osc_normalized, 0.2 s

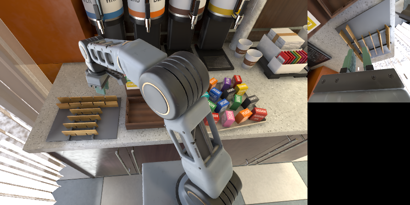R 449 348 184, 0 13 -99, -96 27 4, 20. Base. Head -4 53. Camera 14 161 645, 60 -4 -80, -7 -100 0

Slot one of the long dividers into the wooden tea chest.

[0.081, 0.310, -0.126, 0.023, -0.033, 0.200, 0.56, 0.000, 0.000, 0.000, 0.000, 0.000]
